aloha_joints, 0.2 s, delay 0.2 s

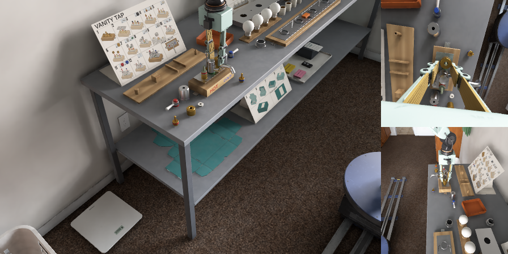R joints -26 52 81 0 47 -63, 849 403 914, -1 -1 -100, -100 0 1, 41. Torso joints 151. Base. Camera -35 1519 1842, 50 -52 -69, -75 -66 -5
[-0.458, 0.913, 1.412, -0.006, 0.825, -1.106, 0.23, 0.151, 0.000, 0.000, 0.000]

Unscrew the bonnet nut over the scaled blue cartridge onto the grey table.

[-0.441, 0.888, 1.473, 0.000, 0.781, -1.128, 0.23, 0.151, 0.000, 0.000, -0.001]
